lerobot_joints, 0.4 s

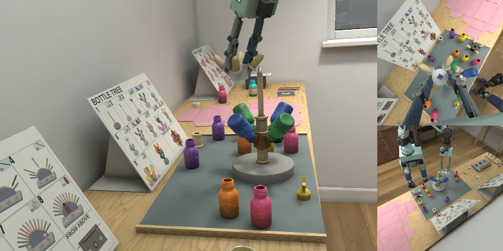R joints -43 26 4 88 -28 60 84, 499 331 335, 38 -15 -91, -42 -91 -2, 47. Torso joints 413. Base. Camera 58 1218 458, 55 -79 -28, -83 -55 -8
{"j1.pos": -42.7, "j2.pos": 25.6, "j3.pos": 4.1, "j4.pos": 87.8, "j5.pos": -27.8, "j6.pos": 60.3, "j7.pos": 84.1, "grip.pos": 34, "t1.pos": 413.3, "forward.pos": 0.0, "left.pos": 0.0, "turn_left.pos": 0.0}

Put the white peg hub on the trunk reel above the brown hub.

{"j1.pos": -41.6, "j2.pos": 15.9, "j3.pos": 4.4, "j4.pos": 95.0, "j5.pos": -26.5, "j6.pos": 63.3, "j7.pos": 81.4, "grip.pos": 29, "t1.pos": 413.2, "forward.pos": 0.0, "left.pos": 0.0, "turn_left.pos": 0.0}
